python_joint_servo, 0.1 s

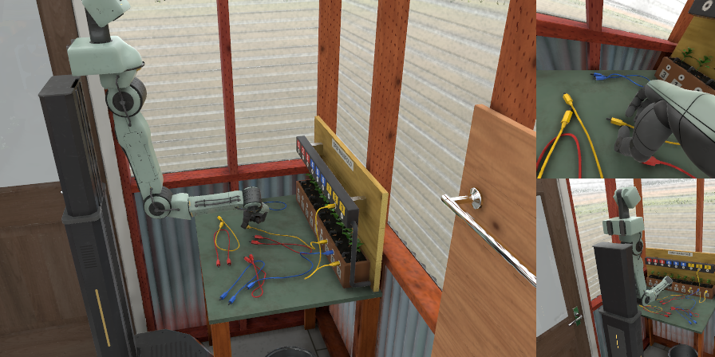R joints 7 2 93 41 -88 -49, 479 105 31, -26 22 -94, 65 76 0, 12, tips 22 34 129, 23 78 130, 8 52 89, -14 48 80. Torso joints 785. Base. Camera 235 -1622 1121, 17 88 -45, 98 -20 -2
arm.servo_j([0.128, 0.038, 1.631, 0.711, -1.544, -0.848])
arm.gripper.move(0.012)
arm.move_thumb(0.022, 0.034, 0.129)
arm.move_index(0.023, 0.078, 0.130)
arm.move_middle(0.008, 0.052, 0.089)
arm.move_ring(-0.014, 0.048, 0.080)
torso.move(0.785)
base.move(0.000, 0.000, 0.000)

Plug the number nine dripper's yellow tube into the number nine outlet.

arm.servo_j([0.101, 0.050, 1.591, 0.713, -1.536, -0.882])
arm.move_middle(0.008, 0.053, 0.089)
arm.move_ring(-0.014, 0.048, 0.079)
